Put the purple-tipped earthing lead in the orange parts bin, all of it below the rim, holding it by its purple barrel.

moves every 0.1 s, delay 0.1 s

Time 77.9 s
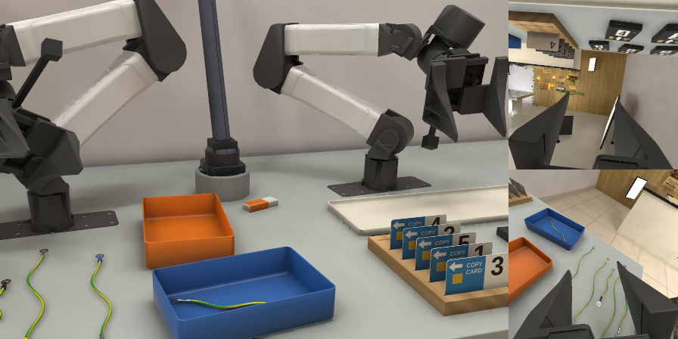C516 R439547412552547428443456430075 L587550456512533407599493510075

hold
R503499499499496504500
R508496497498490509500
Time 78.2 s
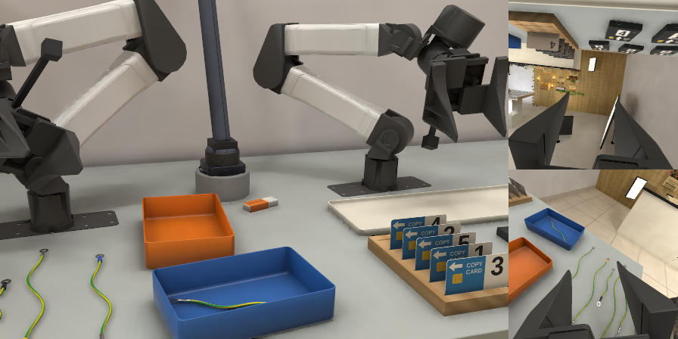C516 R439547412552547429444456430075 L587550456512533407599493511075

R517495493496481516500
R526493489494472521500
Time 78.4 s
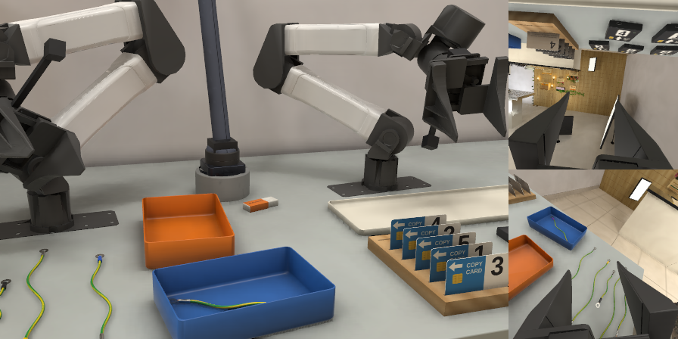C516 R442547412555550433454451426075 L587550456512533407599493510075

R534493486492465525500
R539495484490461526500
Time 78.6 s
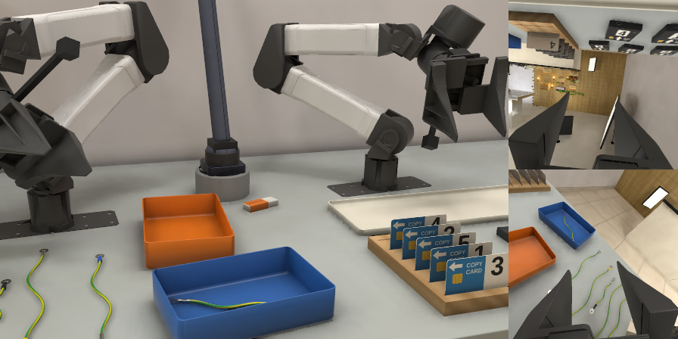C516 R447547410561555443477443421075 L587550456512533407599493511075

R543498483488457527500
R545501484486456526495
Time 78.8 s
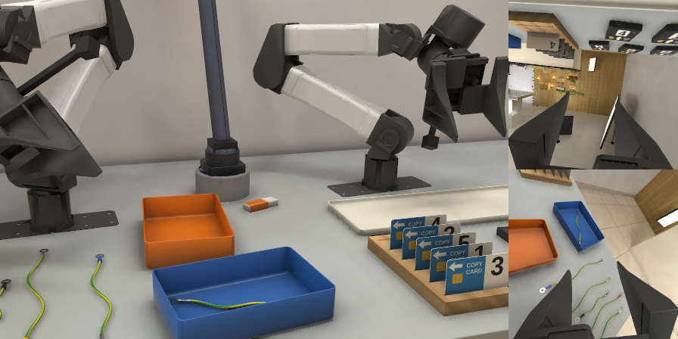C516 R454546407564562455506437422075 L587550456512533407599493511075

R545503486484455526500
R545506488483454525487
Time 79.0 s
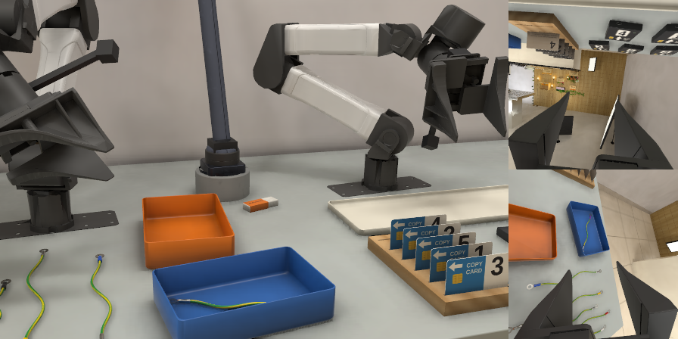C516 R462547405565568466535434434070 L587550456512533407599493510075

R544508489482453524500
R544508489481452522488
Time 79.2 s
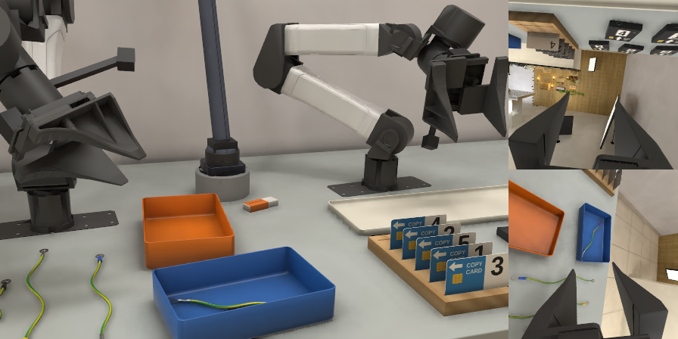C516 R469548403563574477559435453060 L587550456512533407599493511075

R543510490480452520500
R543512491480452519487
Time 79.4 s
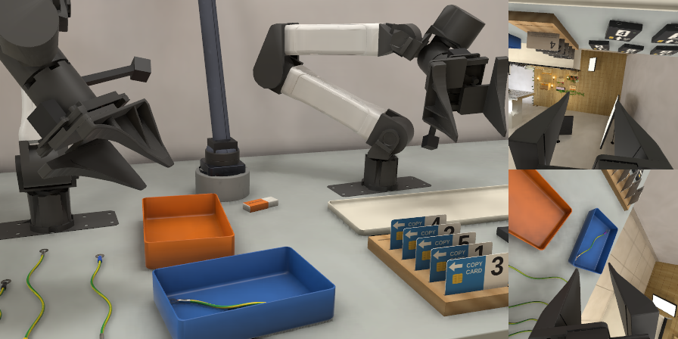C516 R477549402559579485576439480048 L587550456512533407599493511075

R542515492480452517500
R542516491479452516490
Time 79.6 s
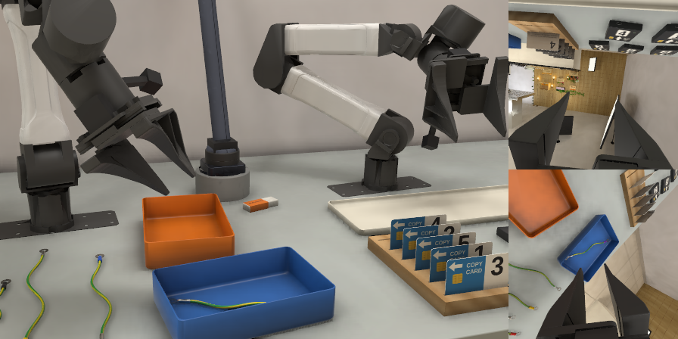C516 R484551400554583491584446510035 L587550456512533407599493511075

R541518490478452514500
R541519489477452513496
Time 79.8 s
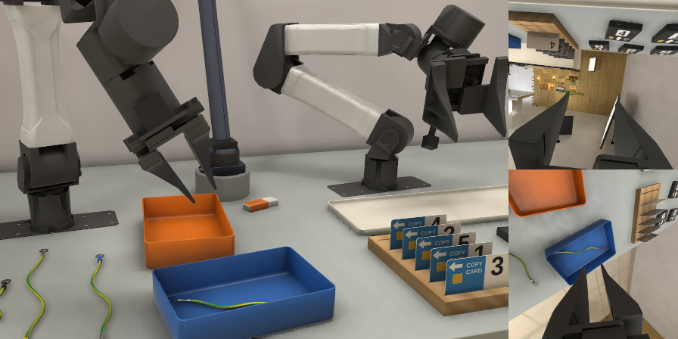C516 R491554398550587494581456539025 L587550456512533407599493511075

R541522489476452512500
R539524489476452511500
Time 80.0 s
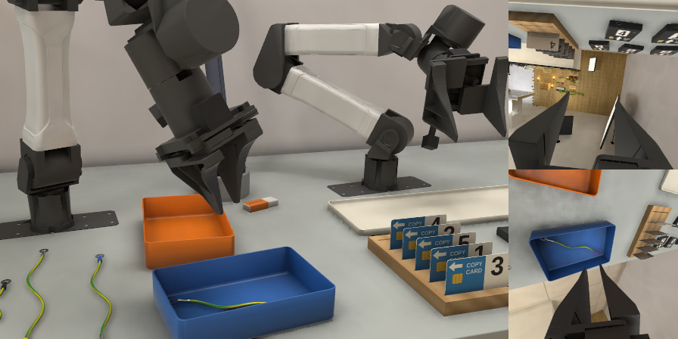C516 R498558396545589495568469566021 L587550456512533407599493511075

R536527490477453509500
R532530490478455508500
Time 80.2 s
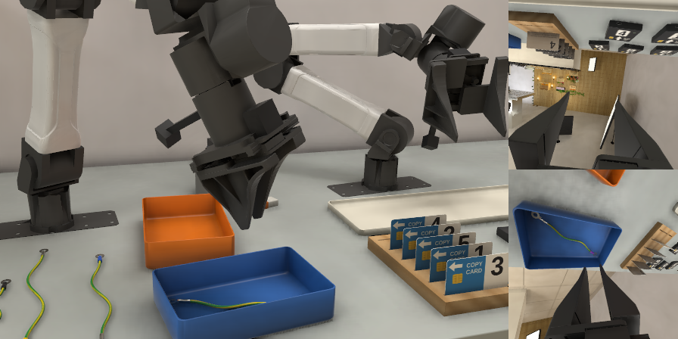C516 R504562395542591495549483586021 L587550456512533407599493510075

R525530492481463506500
R518526495485471504500
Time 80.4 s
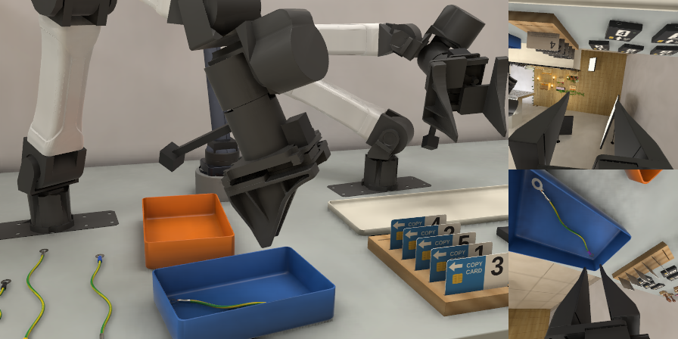C516 R508567394539592494527494596021 L587550456512533407599493511075

R512518497490481503500
R505513500
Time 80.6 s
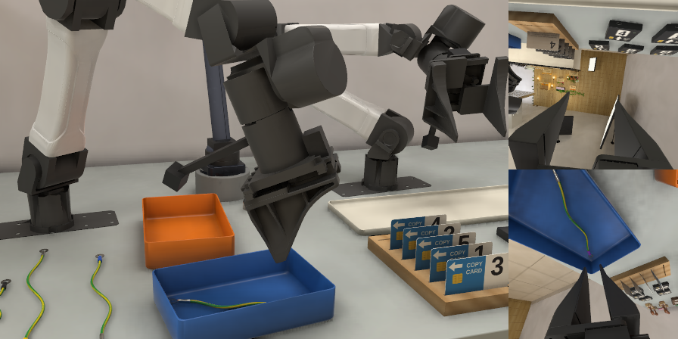C516 R510569393540591492515502599021 L587550456512533407599493511075

hold
hold
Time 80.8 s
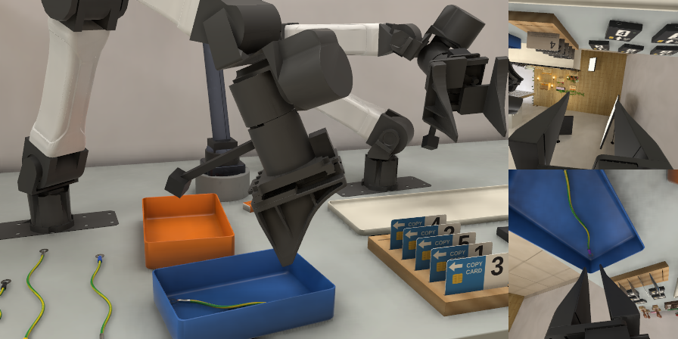C516 R511569393540591492512504599021 L587550456512533407599493511075

R500509501501499502495
R505512497500500501500
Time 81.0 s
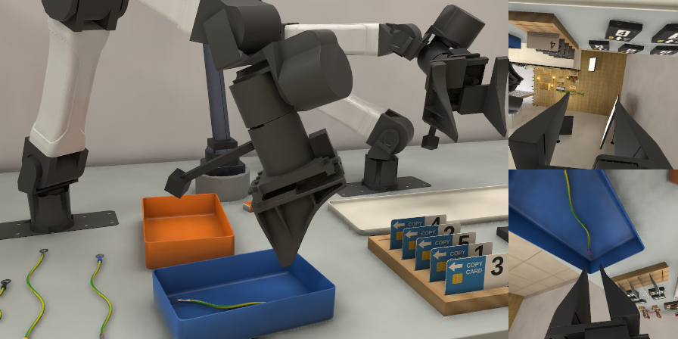C516 R511570393540591492512503599020 L587550456512533407599493510075

R510516493499502501500
R513524492500503501500
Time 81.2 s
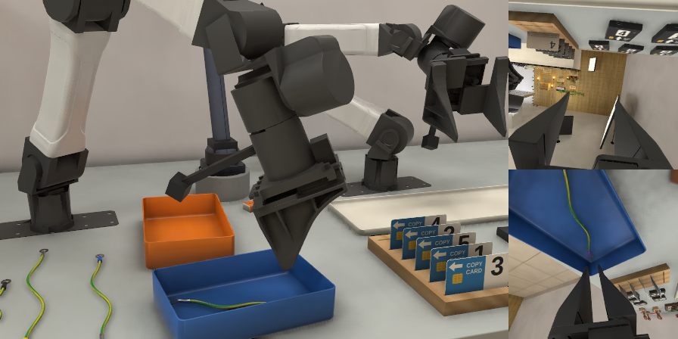C516 R512572392539592492513503599016 L587550456512533407599493511075

R513530493500504502500
R510531496500503502500
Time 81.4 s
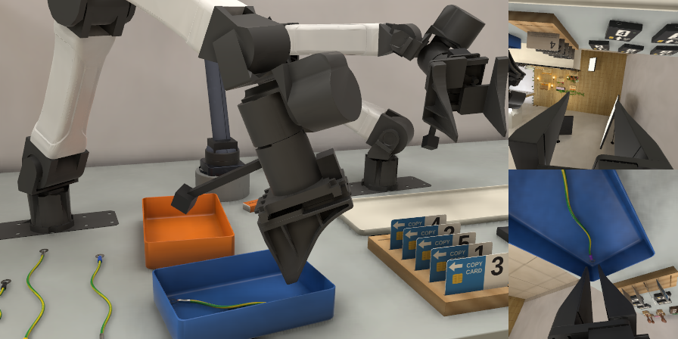C516 R513577391537592492515503599016 L587550456512533407599493511075

R507527498500502501500
R504521500
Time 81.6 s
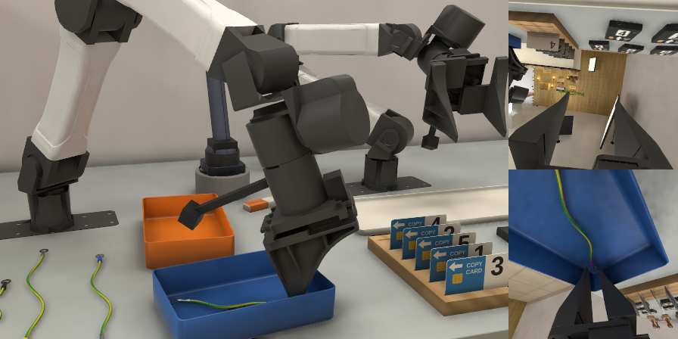C516 R515581390537592491516503599016 L587550456512533407599493511075

R500520503
R497517504501500503500
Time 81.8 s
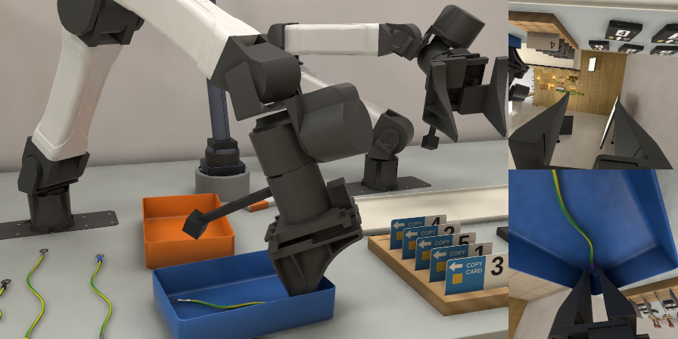C516 R515583390538592491516503599016 L587550456512533407599493511075

hold
hold
R497514504502500503484
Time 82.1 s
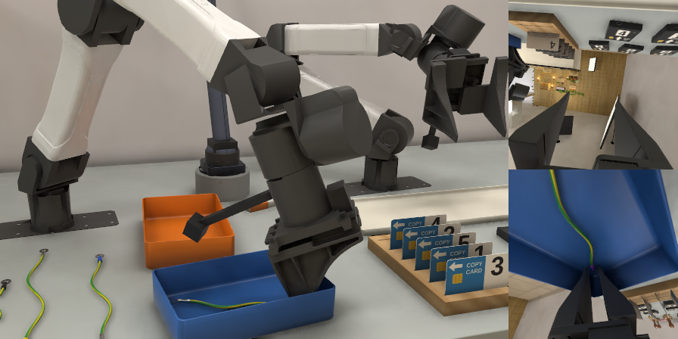C516 R515583390538592490516503599016 L587550456512533407599493511075

hold
hold
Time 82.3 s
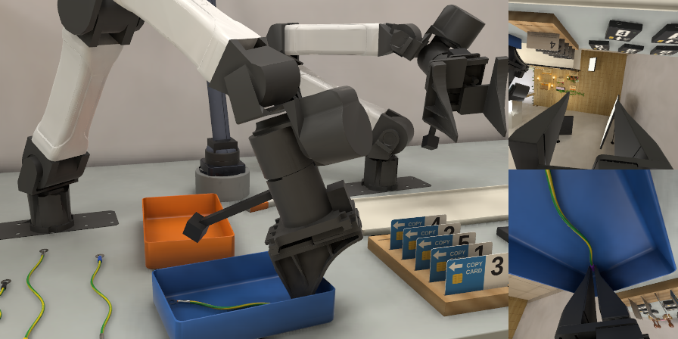C516 R515583390538592491516503599004 L587550456512533407599493511075

hold
hold
hold
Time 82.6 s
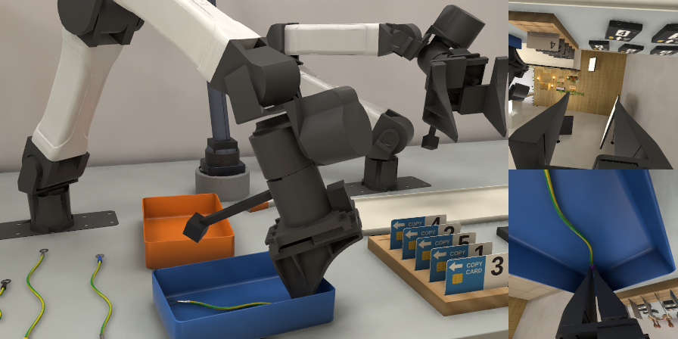C516 R515583390538592491516503599004 L587550456512533407599493511075

R497492501500500501500
R497472500499500499500
R496452499
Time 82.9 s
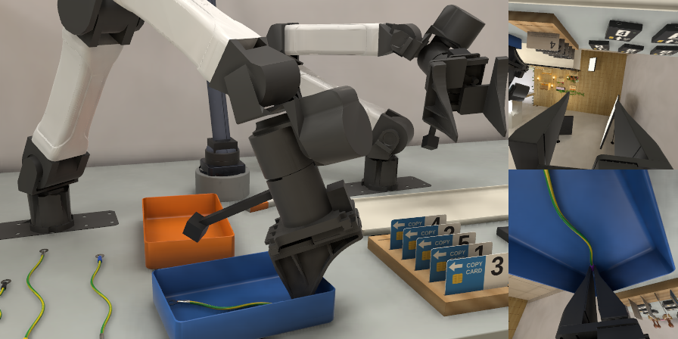C516 R514582390537592492516502599004 L587550456512533407599493511075

R496436498
R495425499497502496500
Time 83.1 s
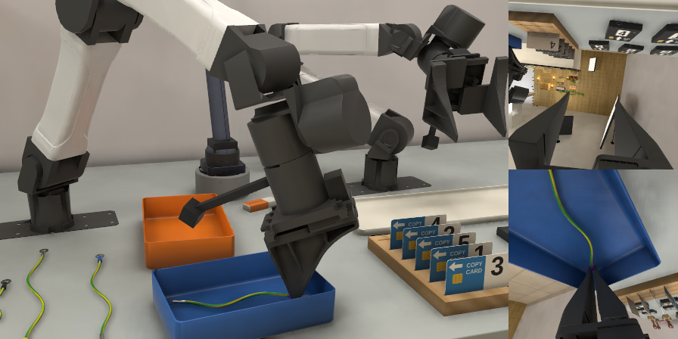C516 R513575391536593492516502599004 L587550456512533407599493510075

R491423502497504496500
R483429508499509498500
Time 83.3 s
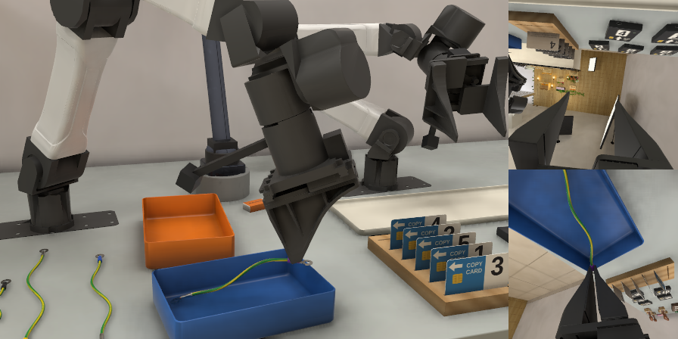C516 R512562391538592491518503598004 L587550456512533407599493511075

R476437513501513499500
R470446522503517500500
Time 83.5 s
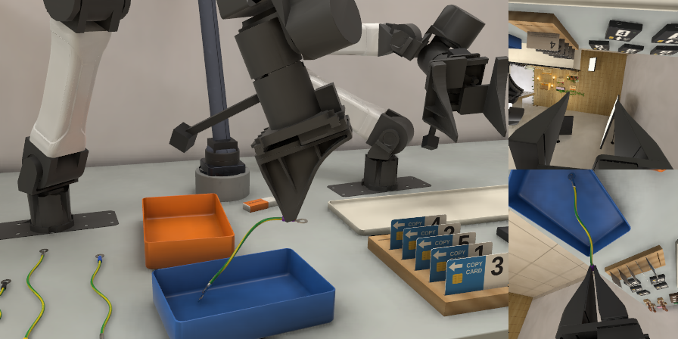C516 R509552393538592489524502597004 L587550456512533407599493510075

R467454530503520501500
R464463537503523501500
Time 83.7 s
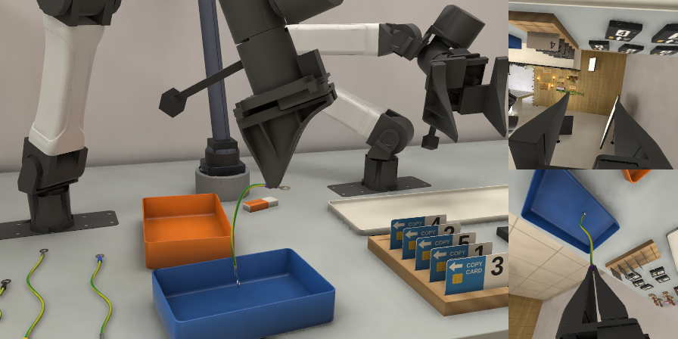C516 R504545398535593488534500594004 L587550456512533407599493511075

R464473543502525500500
R462485551503525500500
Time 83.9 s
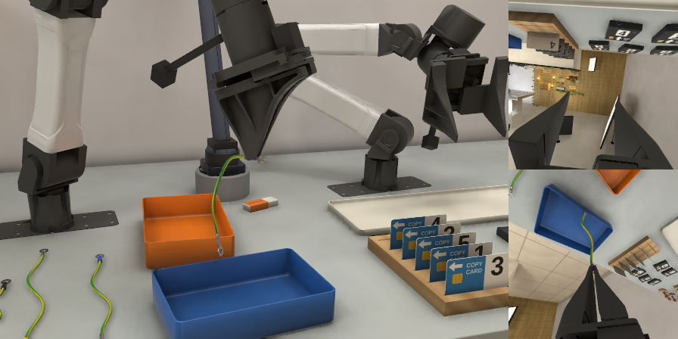C516 R498539404534593484547499588004 L587550456512533407599493510075

R461494555504525501500
R462500555504524501500
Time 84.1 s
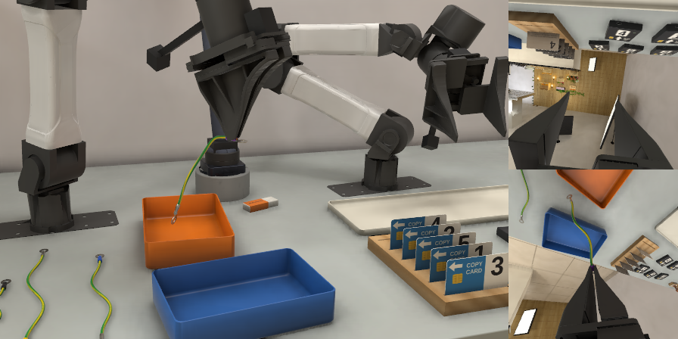C516 R492538413531593481559496580004 L587550456512533407599493511075

R463503554503522501500
R465504551502519501500
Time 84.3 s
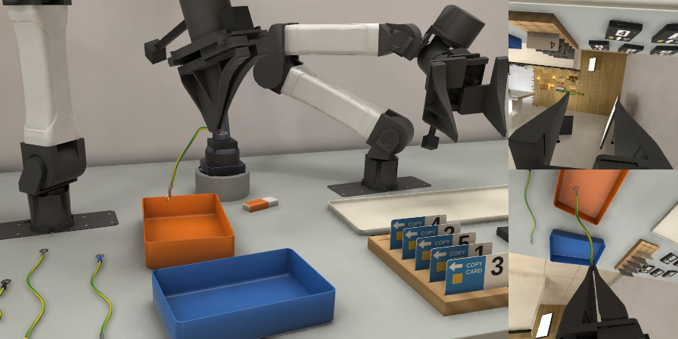C516 R486538422528594479570495572004 L587550456512533407599493511075

R467504547502515501500
R471504541501511501500
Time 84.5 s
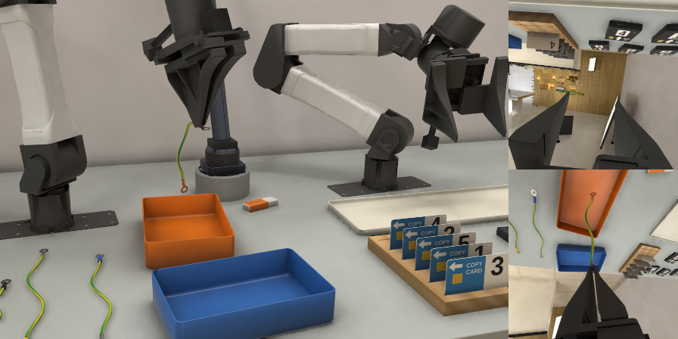C516 R481538430526594478576494565004 L587550456512533407599493511075

R475504534500507501500
R480503526500504501500
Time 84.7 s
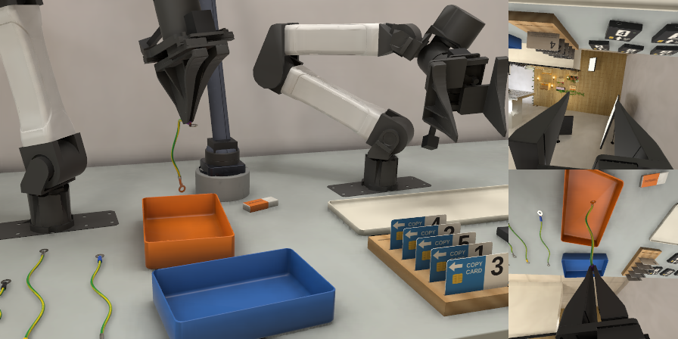C516 R477539437525594477579494561004 L587550456512533407599493511075

R484503519
R489502512
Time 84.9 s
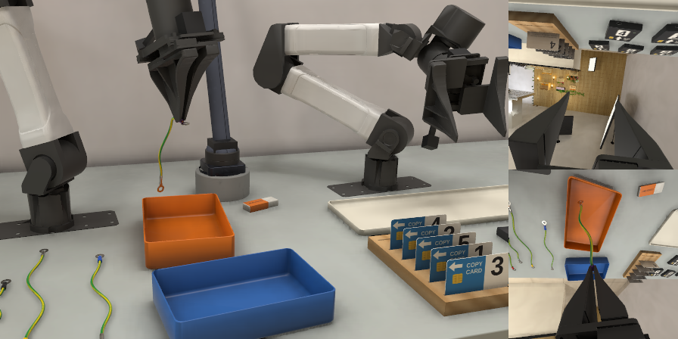C516 R474539440525594477580494560004 L587550456512533407599493511075

R493502506
hold
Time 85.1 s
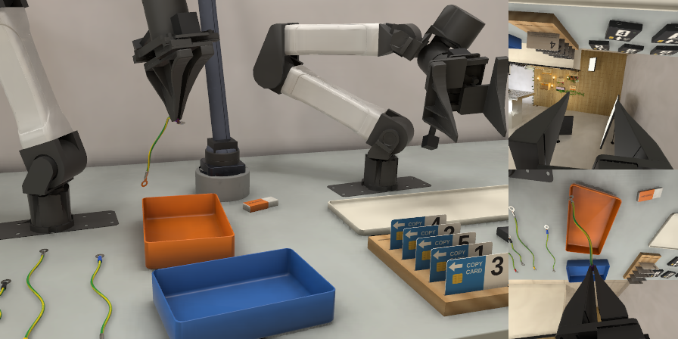C516 R474539441525594477580494560004 L587550456512533407599493511075

hold
hold
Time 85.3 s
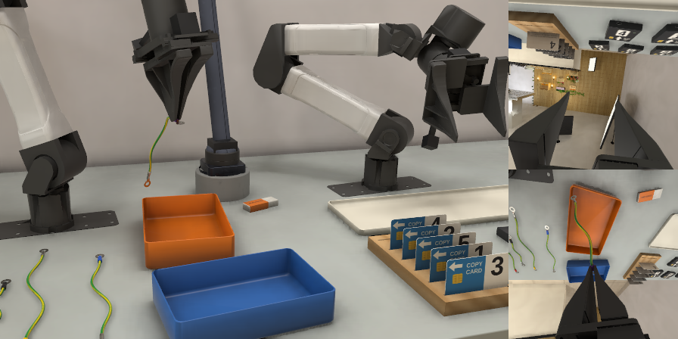C516 R473539441524594477580494560004 L587550456512533407599493511075

hold
hold
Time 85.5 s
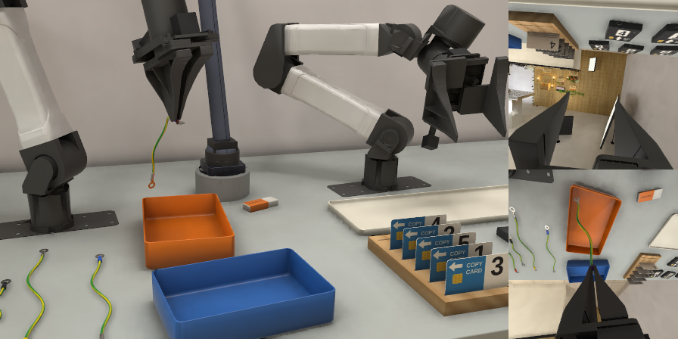C516 R473539441524594477580494560004 L587550456512533407599493511075

hold
hold
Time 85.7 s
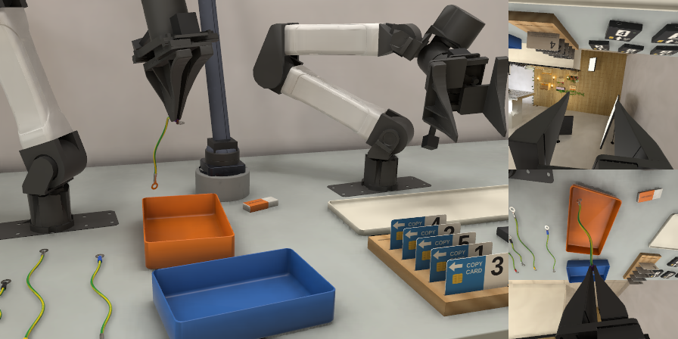C516 R473539441524594477580494560004 L587550456512533407599493511075

hold
hold
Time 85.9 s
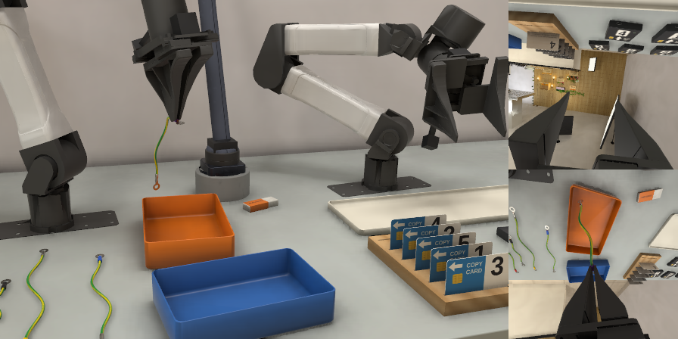C516 R473539441524594477580494560004 L587550456512533407599493511075

hold
hold
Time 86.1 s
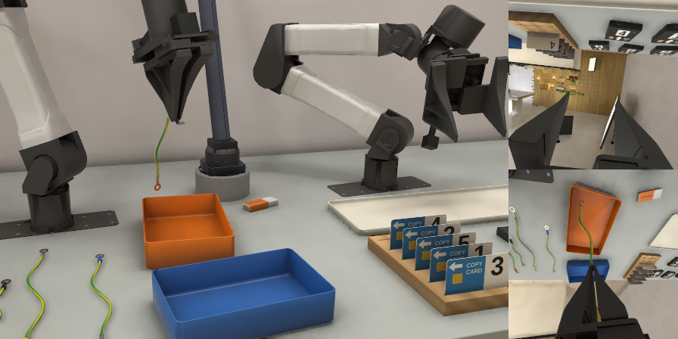C516 R473539441524594477580494560004 L587550456512533407599493511075

hold
hold
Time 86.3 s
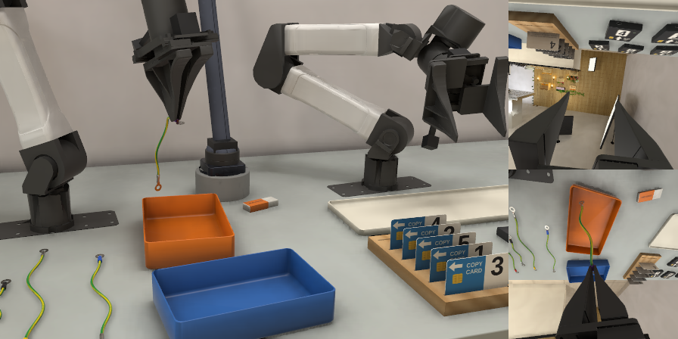C516 R473539441524594477580494560004 L587550456512533407599493511075

hold
R499511500
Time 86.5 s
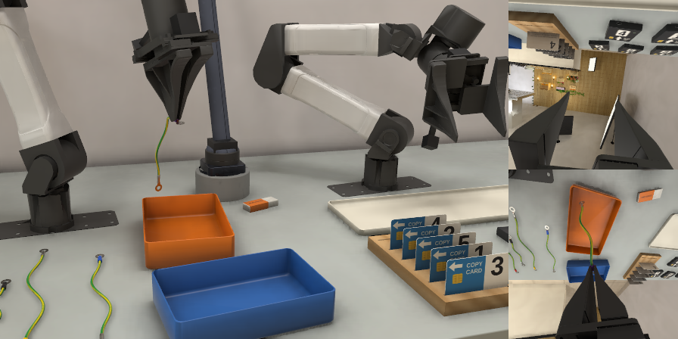C516 R473539441524594477580494560004 L587550456512533407599493511075

R502522499500500500500
R506534495
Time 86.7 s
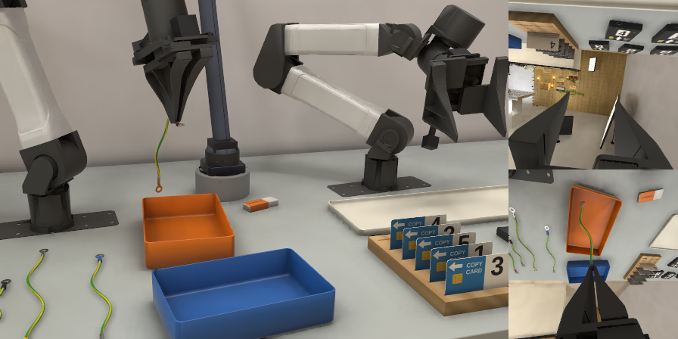C516 R473542441524594477580494560004 L587550456512533407599493511075

R510540492499500500500
R512540486
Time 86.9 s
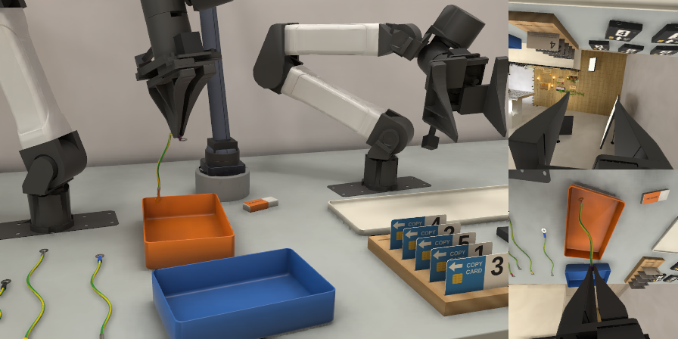C516 R475549440524594477580494560004 L587550456512533407599493511075

R513539481
R513539477500501501500
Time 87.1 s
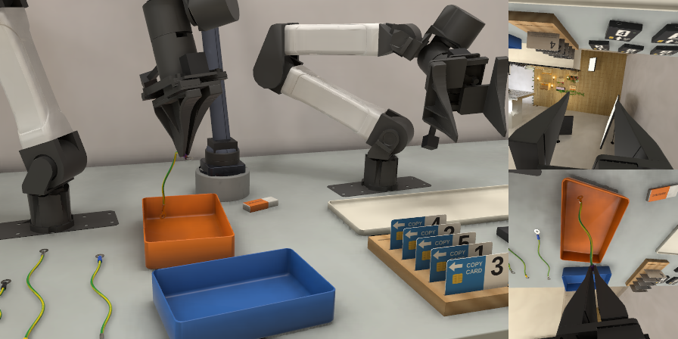C516 R478555437525594476580494559004 L587550456512533407599493510075

R512539477
R511540480
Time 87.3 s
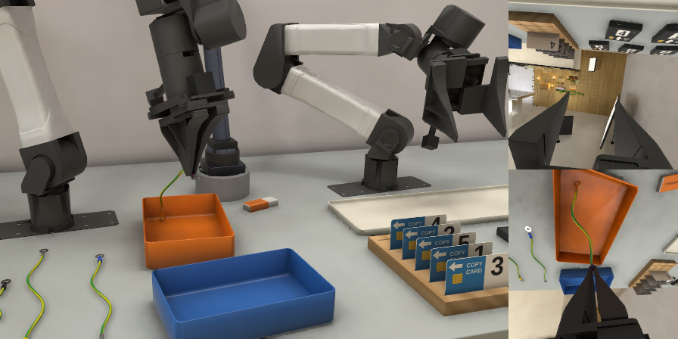C516 R480561433524594476581494559004 L587550456512533407599493511075

R510541483500500501500
R507543488
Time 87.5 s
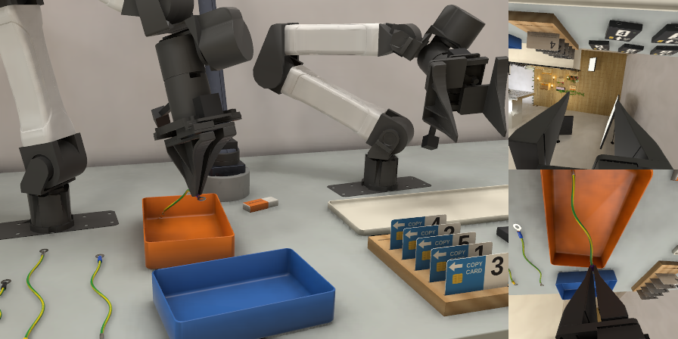C516 R482567430524594475581495559004 L587550456512533407599493511075

R504545492
R501541496
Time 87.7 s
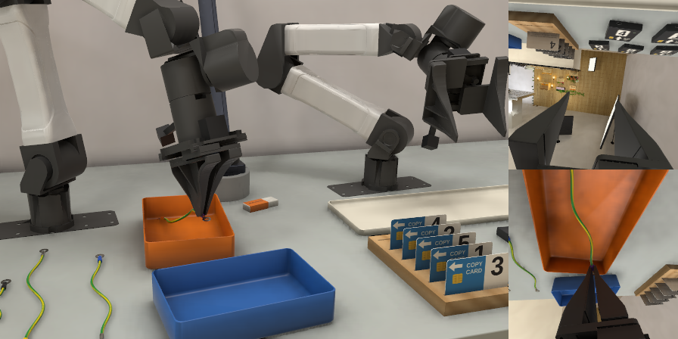C516 R484574429524594475581495559004 L587550456512533407599493511075

R499534499
R499525500
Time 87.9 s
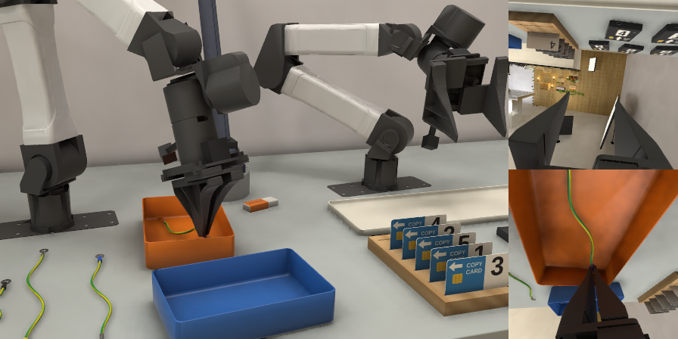C516 R484580428524594475581495559004 L587550456512533407599493511075

R498519500
R497513501
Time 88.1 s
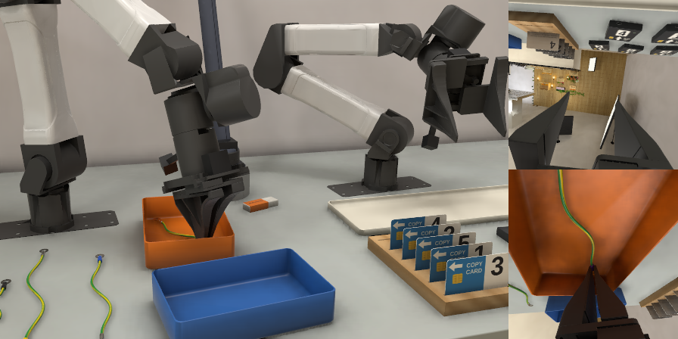C516 R484583428524594475581495559004 L587550456512533407599493511075

hold
hold
